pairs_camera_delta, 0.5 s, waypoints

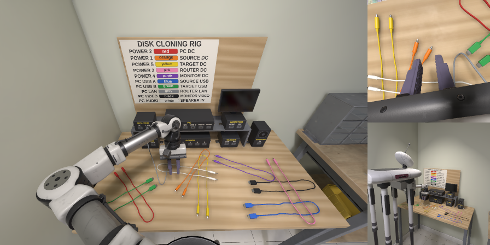R -42 218 617, 4 96 26, -100 6 -5, 23. Base. Camera 678, 0 -79 -61

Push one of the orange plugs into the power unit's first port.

position x=+21 y=+37 z=+26 rotation rx=-7.5 ry=+28.1 rz=+24.8 | base forward=+0 left=+0 turn_left=+0.0
